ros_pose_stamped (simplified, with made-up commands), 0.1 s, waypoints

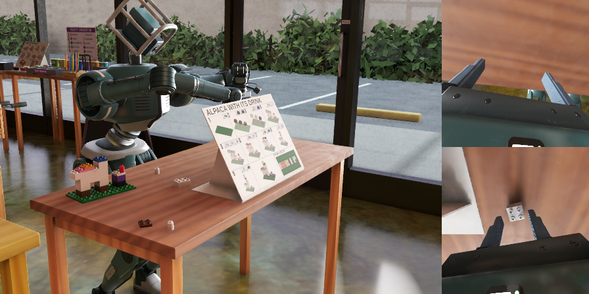R 409 129 46, 1 0 -100, -95 -31 -1, 48. L 269 351 117, -1 0 -100, 0 -100 0, 110. Base. Camera 1520 -1263 503, -62 74 -24, 77 64 1
right_pose: {position: {x: 0.4088, y: 0.1285, z: 0.0459}, orientation: {x: -0.811, y: 0.586, z: -0.004, w: 0.002}}
right_gripper: {position: 0.0477}
left_pose: {position: {x: 0.2691, y: 0.3513, z: 0.1168}, orientation: {x: -1.000, y: 0.000, z: 0.004, w: 0.000}}
left_gripper: {position: 0.1100}
base: {forward: 0.0000, left: 0.0000, turn_left: 0.000}

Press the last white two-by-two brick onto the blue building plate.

right_pose: {position: {x: 0.4085, y: 0.1280, z: 0.0383}, orientation: {x: -0.809, y: 0.588, z: -0.007, w: 0.002}}
left_pose: {position: {x: 0.2693, y: 0.3513, z: 0.1169}, orientation: {x: -1.000, y: 0.000, z: 0.000, w: 0.000}}
base: {forward: -0.0006, left: -0.0004, turn_left: 0.000}
